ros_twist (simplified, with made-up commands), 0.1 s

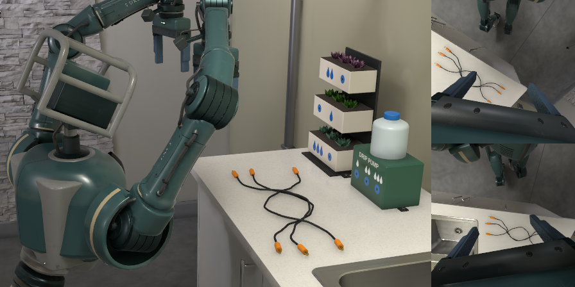R 328 -126 377, 0 0 -100, 0 100 0, 110. L 390 142 402, 0 0 -100, 0 100 0, 110. Base. Camera -587 -1317 791, 58 75 -33, 79 -61 2

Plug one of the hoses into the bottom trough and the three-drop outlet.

right_twist: {linear: {x: 0.000, y: 0.000, z: 0.000}, angular: {x: 0.00, y: 0.00, z: 0.00}}
right_gripper: {position: 0.110}
left_twist: {linear: {x: 0.000, y: 0.000, z: 0.000}, angular: {x: 0.00, y: 0.00, z: 0.00}}
left_gripper: {position: 0.110}
cmd_vel: {linear: {x: 0.126, y: 0.138}, angular: {z: -0.27}}
